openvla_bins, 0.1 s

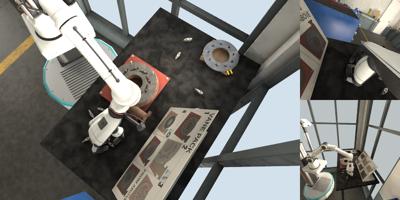R -165 193 866, 7 54 84, -85 48 -24, 8, tips 25 46 154, 25 89 157, 9 61 105, -14 57 94, -31 55 85. Base. Camera 881, 0 -32 -95

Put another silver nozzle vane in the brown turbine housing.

128 128 128 128 128 128 17 128 128 128 128 128 128 128 128 128 128 128 128 128 128 128 128 128 128
